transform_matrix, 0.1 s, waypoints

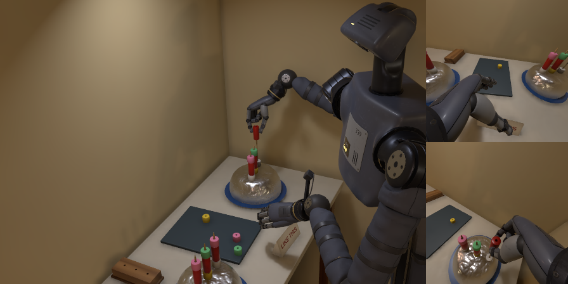R 274 -575 1050, 16 37 -91, 92 -40 0, 9, tips 15 30 125, 15 63 126, 7 44 68, -10 41 61, -22 40 55. L 271 -198 926, -15 -65 -75, -98 22 0, 96, tips 15 12 123, 21 -106 124, 4 -106 125, -13 -107 122, -28 -104 102. Camera 559 1065 1907, -6 -88 -48, -99 11 -7
right matrix: 0.369 0.915 0.160 0.274 0.835 -0.403 0.375 -0.575 0.408 -0.005 -0.913 1.050; gripper: 0.009; thumb: 0.015 0.030 0.125; index: 0.015 0.063 0.126; middle: 0.007 0.044 0.068; ring: -0.010 0.041 0.061; little: -0.022 0.040 0.055
left matrix: -0.161 -0.976 -0.145 0.271 -0.729 0.217 -0.650 -0.198 0.665 0.001 -0.746 0.926; gripper: 0.096; thumb: 0.015 0.012 0.123; index: 0.021 -0.106 0.124; middle: 0.004 -0.106 0.125; ring: -0.013 -0.107 0.122; little: -0.028 -0.104 0.102

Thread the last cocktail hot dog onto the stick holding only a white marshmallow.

right matrix: 0.357 0.921 0.158 0.274 0.840 -0.391 0.376 -0.574 0.408 -0.002 -0.913 1.047; gripper: 0.000; thumb: 0.016 0.035 0.124; index: 0.016 0.058 0.125; middle: 0.006 0.044 0.068; little: -0.021 0.040 0.055
left matrix: -0.160 -0.976 -0.145 0.271 -0.729 0.216 -0.650 -0.198 0.666 0.002 -0.746 0.926
